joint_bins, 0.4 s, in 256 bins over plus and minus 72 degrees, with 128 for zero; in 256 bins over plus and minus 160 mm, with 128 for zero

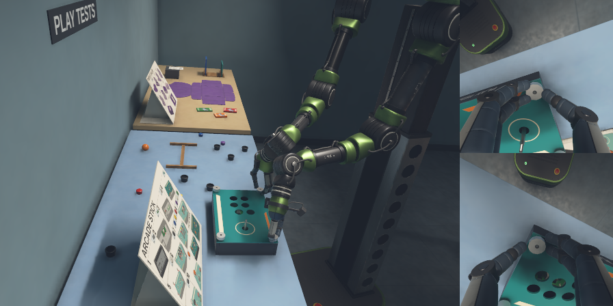R joints -39 24 55 -37 -94 -66, 506 33 78, 0 0 -100, -30 95 0, 30, tips 0 -24 146, 12 23 147, -12 23 146. L joints 3 12 72 -35 -61 -119, 572 300 77, -1 1 -100, 61 79 0, 16, tips 0 17 144, 12 -18 146, -12 -15 145. Torso joints 844. Base. Camera 1041 1074 820, -31 -83 -46, -95 31 8

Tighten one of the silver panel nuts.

129 131 124 131 123 138 39 128 129 128 128 123 128 128 123 128 128 128 129 125 122 138 38 128 146 135 128 111 134 128 116 132 128 128 128 128
